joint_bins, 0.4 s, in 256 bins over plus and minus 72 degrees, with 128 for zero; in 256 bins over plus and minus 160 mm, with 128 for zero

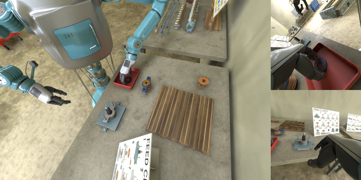R joints 65 76 -80 133 52 -36 71, 399 -186 153, -6 50 -86, 99 14 2, 26, tips 15 18 124, 15 75 125, 7 44 74. L joints 83 58 -119 124 40 -28 30, 349 157 25, 0 0 -100, -50 87 0, 60, tips 15 -10 124, 21 -85 125, 4 -84 125. Torso joints 371. Base. Camera 845 5 638, -52 20 -83, 48 87 -9

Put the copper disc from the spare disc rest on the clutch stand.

128 128 128 128 128 128 128 70 128 128 128 128 128 128 128 128 128 138 138 130 136 139 123 128 173 128 128 128 128 128 128 128 128 128 128 128 128 128
